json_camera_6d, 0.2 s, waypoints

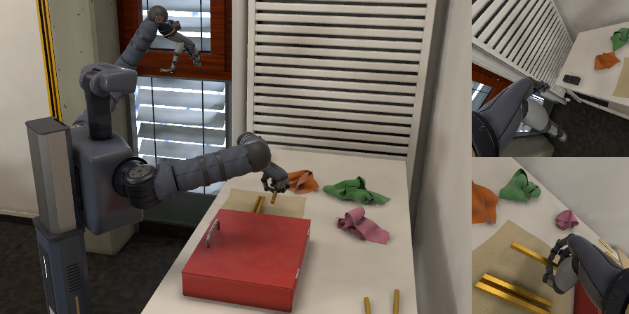R 145 133 1984, 0 93 38, 97 10 -24, 3, tips 17 33 107, 20 56 108, 6 45 63, -10 43 56, -22 42 51. L -194 -357 2139, -1 93 37, -79 22 -57, 96, tips 15 12 123, 21 -106 124, 4 -106 125, -13 -107 122, -28 -104 102. Base. Camera 1747, 0 -93 -38
{"right": {"position": [0.145, 0.133, 1.984], "rotation": [0.254, -0.365, 0.895, 0.967, 0.095, -0.235], "gripper": 0.003, "thumb": [0.017, 0.033, 0.107], "index": [0.020, 0.056, 0.108], "middle": [0.006, 0.045, 0.063], "ring": [-0.010, 0.043, 0.056], "little": [-0.022, 0.042, 0.051]}, "left": {"position": [-0.194, -0.357, 2.139], "rotation": [0.610, 0.300, -0.733, -0.792, 0.223, -0.568], "gripper": 0.096, "thumb": [0.015, 0.012, 0.123], "index": [0.021, -0.106, 0.124], "middle": [0.004, -0.106, 0.125], "ring": [-0.013, -0.107, 0.122], "little": [-0.028, -0.104, 0.102]}, "base": [0.000, 0.000, 0.000]}

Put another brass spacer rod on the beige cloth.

{"right": {"position": [0.109, 0.137, 2.001], "rotation": [0.253, -0.365, 0.896, 0.967, 0.097, -0.234], "gripper": 0.000, "thumb": [0.017, 0.035, 0.105], "index": [0.020, 0.049, 0.104], "middle": [0.006, 0.044, 0.063], "ring": [-0.010, 0.044, 0.056], "little": [-0.021, 0.041, 0.051]}, "left": {"position": [-0.194, -0.357, 2.139], "rotation": [0.610, 0.299, -0.733, -0.792, 0.223, -0.568], "gripper": 0.096, "thumb": [0.015, 0.012, 0.123], "index": [0.021, -0.106, 0.124], "middle": [0.004, -0.106, 0.125], "ring": [-0.013, -0.107, 0.122], "little": [-0.028, -0.104, 0.102]}, "base": [0.000, 0.000, 0.000]}
